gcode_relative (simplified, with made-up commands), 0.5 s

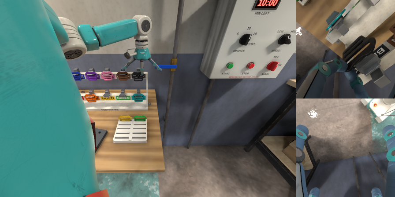R 538 -218 519, 0 0 -100, 0 100 0, 126, tips 0 -73 123, 72 0 123, 0 72 123, -72 0 123. L 429 558 229, 2 6 -100, -83 56 2, 126, tips 0 101 103, 5 0 122, 0 -98 106, -7 0 123. Base. Head 55 35. Camera 127 72 455, 47 67 -57, 82 -57 0

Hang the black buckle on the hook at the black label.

T2 G91 G1 X7.0 Y10.5 Z-2.9 A1.9 B-0.7 C-0.6 S126.1
